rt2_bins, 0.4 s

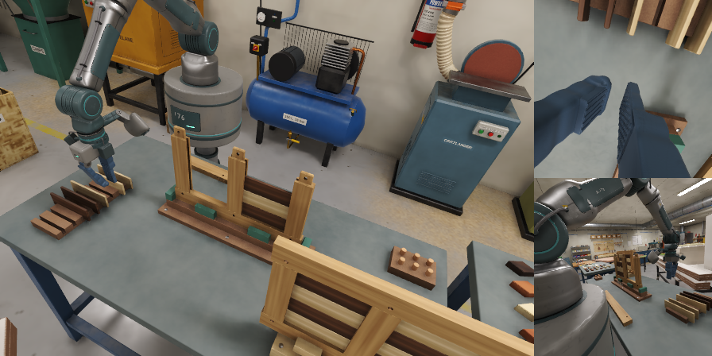R 642 69 916, -7 3 -100, -100 7 7, 14. Base. Camera 1137 716 1535, -74 -24 -63, -39 92 10

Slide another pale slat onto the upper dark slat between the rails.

0 91 69 97 125 120 132 216 128 128 128
